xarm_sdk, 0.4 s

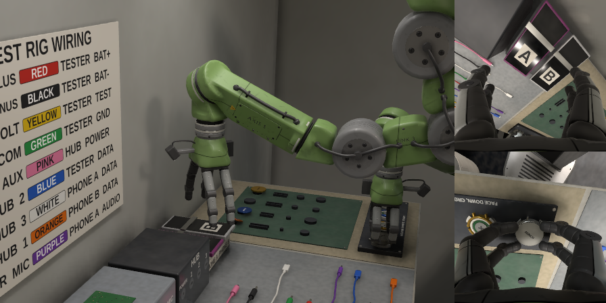R 198 38 825, 0 0 -100, -49 87 0, 30, tips 19 -24 130, 18 22 130, -18 21 130, -18 -23 131. L 434 358 932, 1 0 -100, 88 -48 1, 126, tips 18 74 147, 18 -74 147, -18 -74 147, -18 74 147. Base. Camera -363 1279 1412, 61 -74 -29, -77 -64 2
right.set_servo_cartesian([197.5, 37.5, 825.0, -179.9, 0.1, -150.5])
right.set_gripper_position(202)
right.move_thumb(18.5, -24.3, 129.7)
right.move_index(18.4, 21.7, 130.2)
right.move_middle(-18.4, 21.5, 130.5)
right.move_ring(-18.4, -23.4, 131.1)
left.set_servo_cartesian([433.7, 357.6, 932.2, 179.5, 0.0, 61.3])
left.set_gripper_position(850)
left.move_thumb(18.4, 74.0, 146.6)
left.move_index(18.4, -74.1, 146.5)
left.move_middle(-18.4, -74.1, 146.5)
left.move_ring(-18.4, 74.1, 146.5)
base.move(0.0, 0.0, 0.0)

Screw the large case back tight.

right.set_servo_cartesian([198.0, 37.5, 825.2, -179.7, 0.2, -164.8])
right.set_gripper_position(101)
right.move_thumb(18.5, -23.8, 129.5)
right.move_index(18.4, 17.2, 128.3)
right.move_middle(-18.4, 16.6, 128.6)
right.move_ring(-18.4, -16.4, 128.1)
left.set_servo_cartesian([433.7, 357.4, 932.3, 179.5, 0.0, 61.3])
